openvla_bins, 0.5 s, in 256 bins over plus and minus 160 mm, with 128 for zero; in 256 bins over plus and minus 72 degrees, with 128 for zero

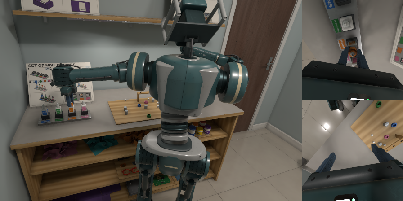R 197 -139 1228, -8 89 44, -98 -14 11, 110. L -505 18 1150, -8 89 44, 5 -44 90, 25. Base. Camera 663, 8 -89 -44

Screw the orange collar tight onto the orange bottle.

128 128 128 128 128 128 255 128 128 128 127 138 133 33 128 128 128
